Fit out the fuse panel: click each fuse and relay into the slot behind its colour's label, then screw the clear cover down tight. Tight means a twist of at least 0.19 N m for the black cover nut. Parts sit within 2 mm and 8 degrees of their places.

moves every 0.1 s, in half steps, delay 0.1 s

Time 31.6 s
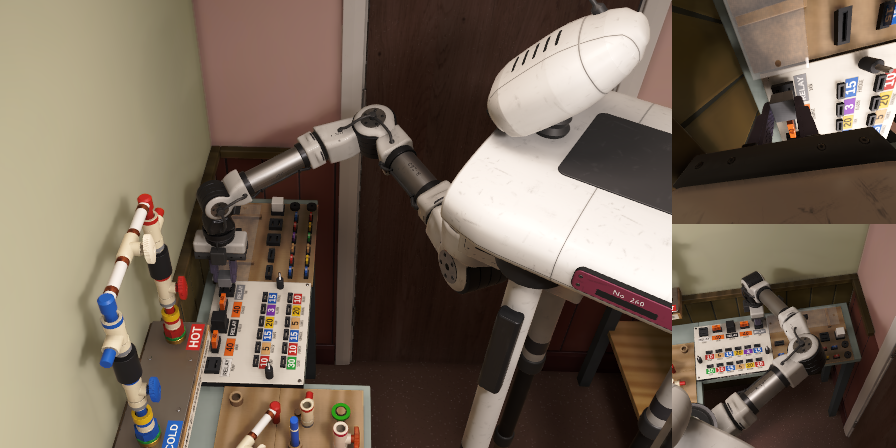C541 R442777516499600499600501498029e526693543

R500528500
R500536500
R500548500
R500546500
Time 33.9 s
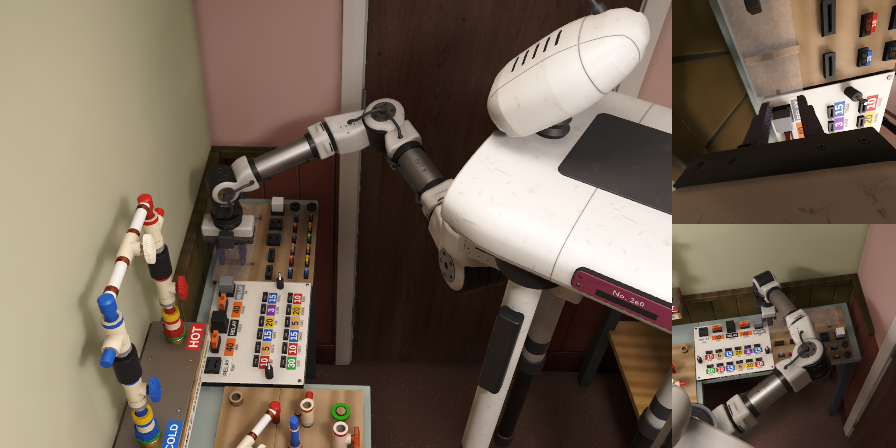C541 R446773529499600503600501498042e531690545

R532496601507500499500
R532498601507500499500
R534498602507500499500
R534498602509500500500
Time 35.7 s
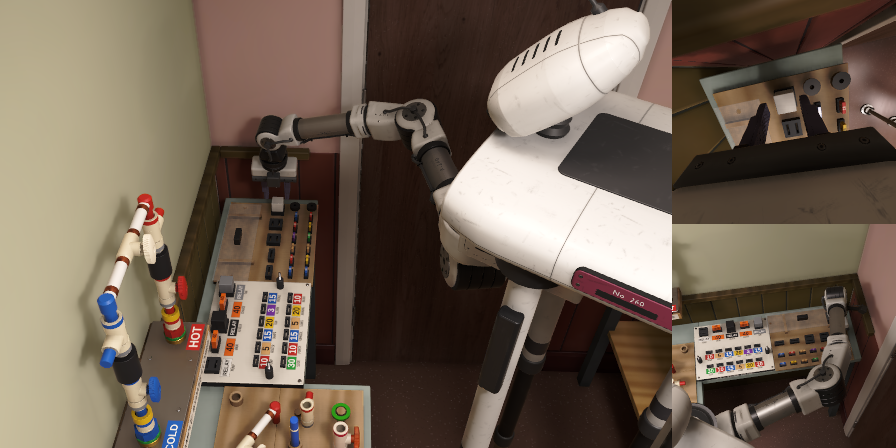C541 R467777592500598520600501498043e549694551

R500534500500500500493
R500538500
R498528499
hold
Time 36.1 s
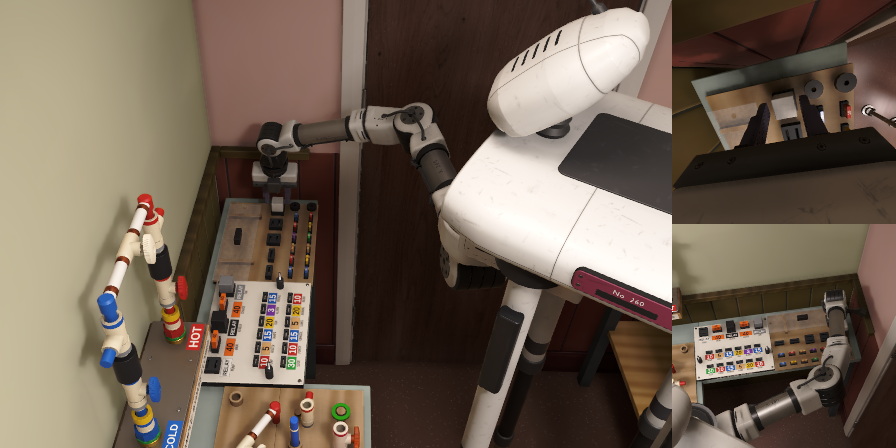C541 R467782592500598520600501498036e549697551

R500504500
hold
R502500501500500500464
hold
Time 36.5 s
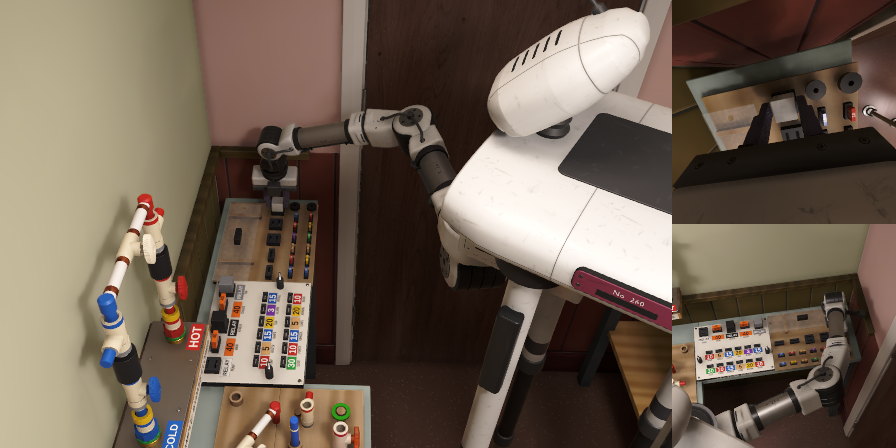C541 R467784592500598520600501498036e548698551

hold
hold
R498494499
R498482499
R499472490
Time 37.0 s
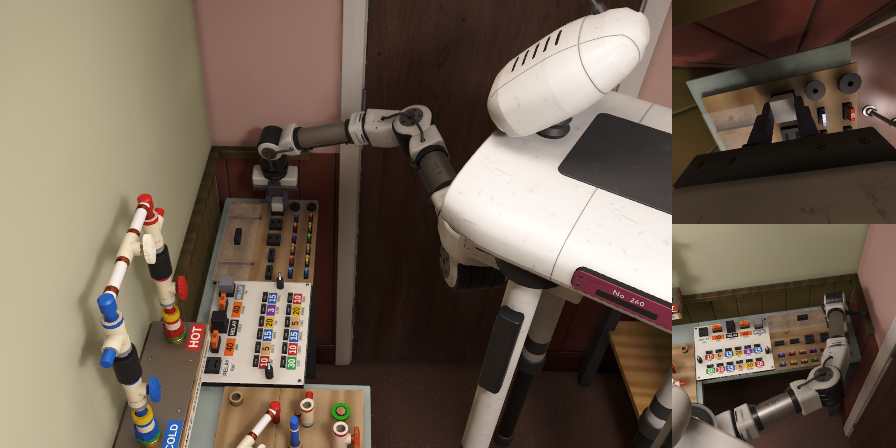C541 R467783592500598520600501498029e548698551

R500470475
R499478453
R500490436
R500504436
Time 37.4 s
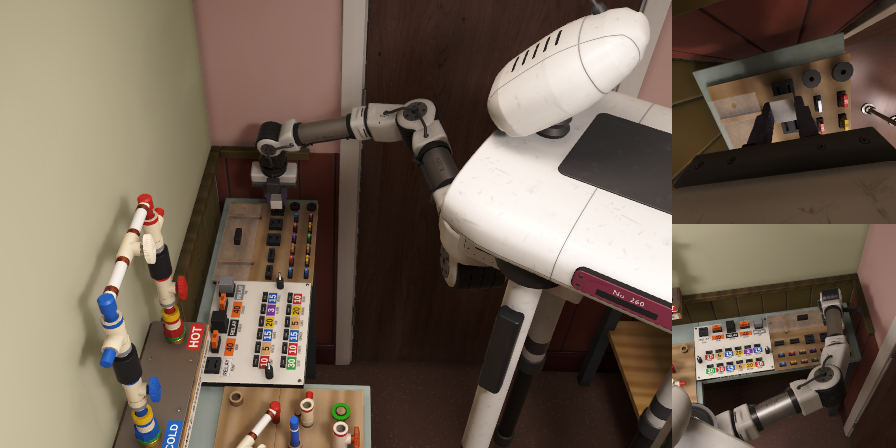C541 R467778587499598520600501498029e550693551

R500512456
R498516478
R499516493
R501516498
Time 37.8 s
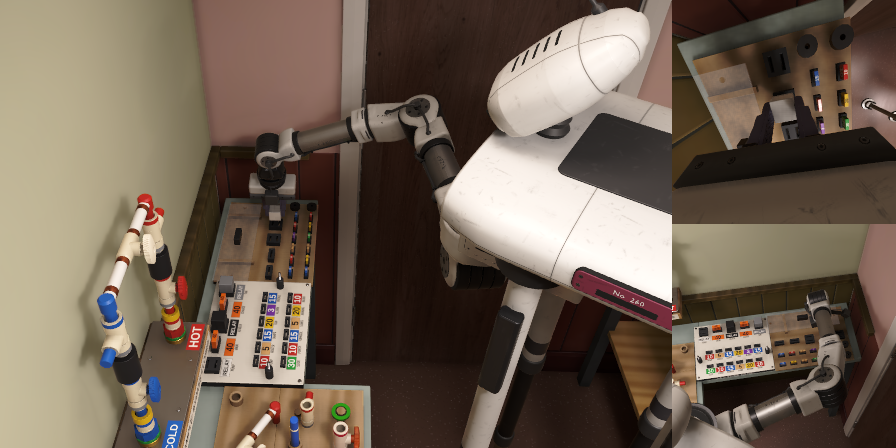C541 R466780577499598520600501498029e551692551

R500518500
R500518500500500500510
R500510500500500500508
hold
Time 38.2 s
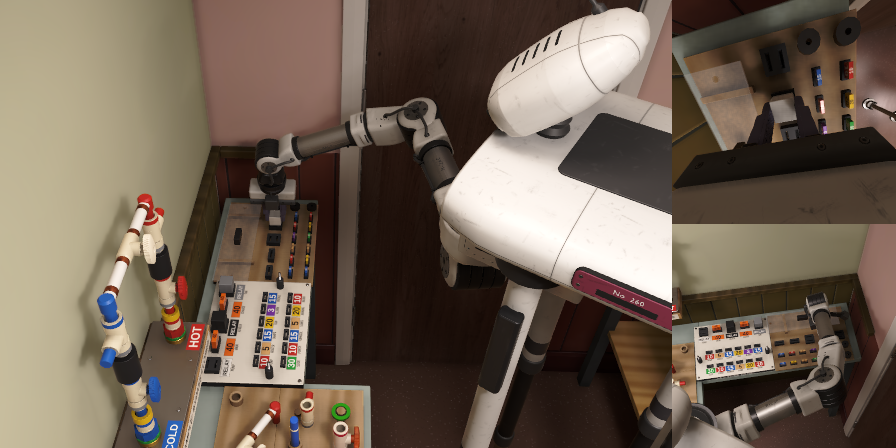C541 R466783577500598520600501498029e550694551

hold
hold
hold
R499500502494500499500
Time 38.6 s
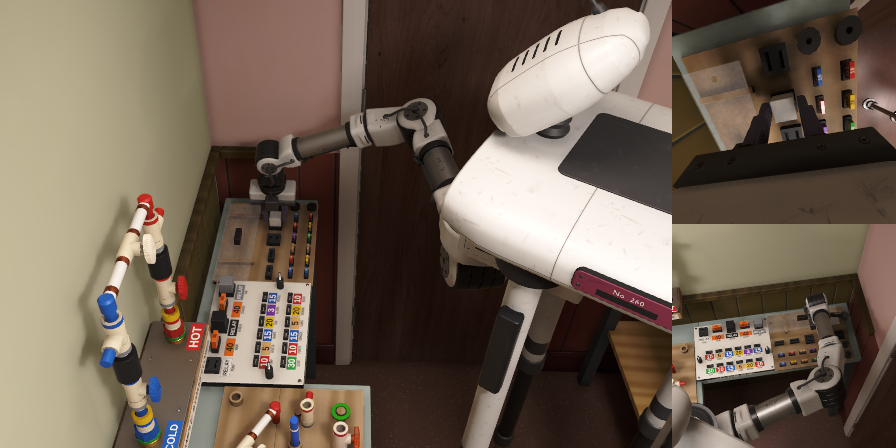C541 R466783577500598520600501498037e550694551

R501500503484500500500
R501500503474500501500
R500500504471500502500
R498500503477500501500
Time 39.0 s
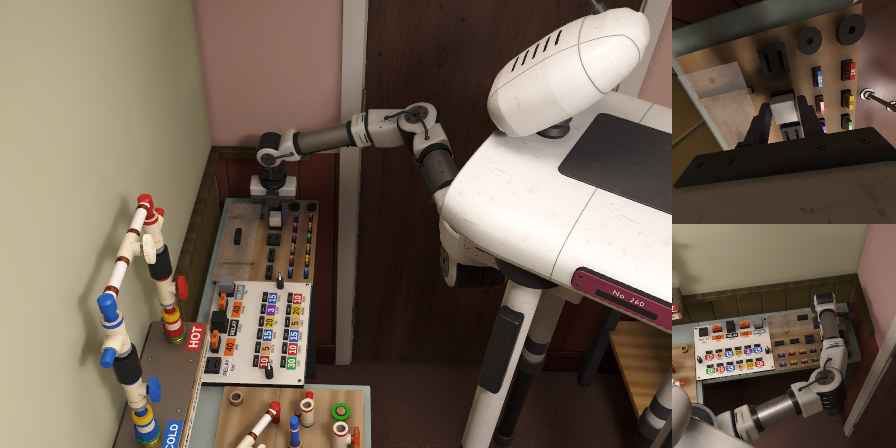C541 R467783578499600507600501498037e551697552

R497500501488500500500
hold
hold
hold
R502500501500500500463
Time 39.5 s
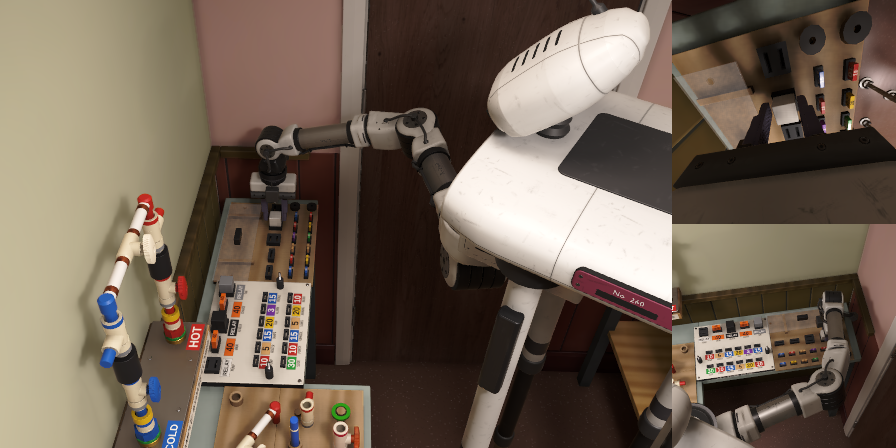C541 R466783578499600499600501498037e550700552

hold
hold
hold
hold
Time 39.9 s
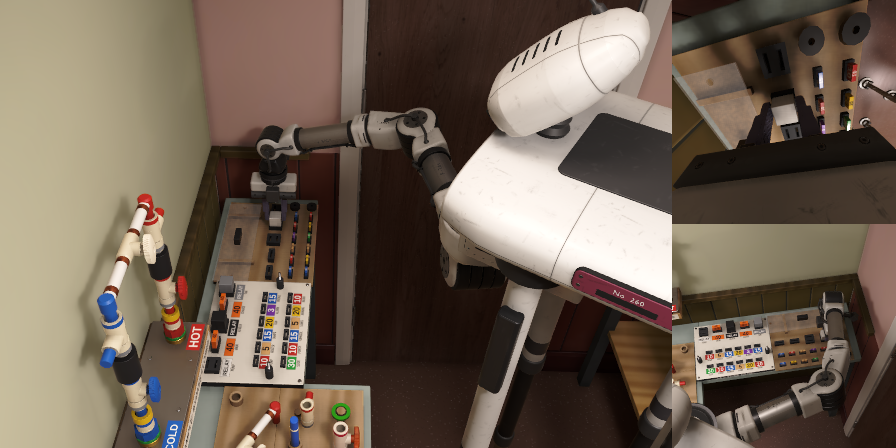C541 R467783578499600499600501498029e550700552

hold
R500494500
R500482500
R498470487
R492466466
